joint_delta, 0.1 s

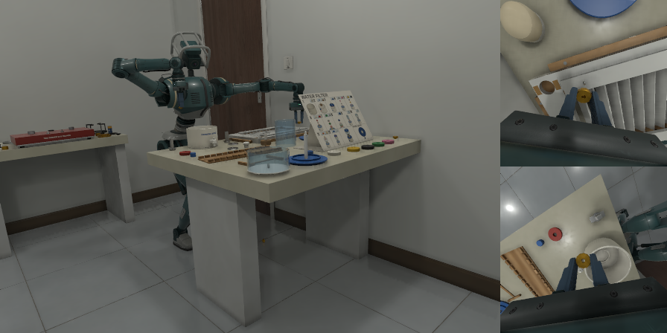R joints -5 118 22 121 -58 89 -28, 329 -329 983, 0 0 -100, -91 42 0, 24. L joints 96 46 -103 60 97 -85 154, 574 391 823, 0 1 -100, -63 -78 0, 25. Torso joints 263. Base. Camera 1826 -1471 1055, -66 72 -22, 75 66 -6

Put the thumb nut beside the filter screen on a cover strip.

R500500500500500500500476 L495500500501498505499475 B500500500
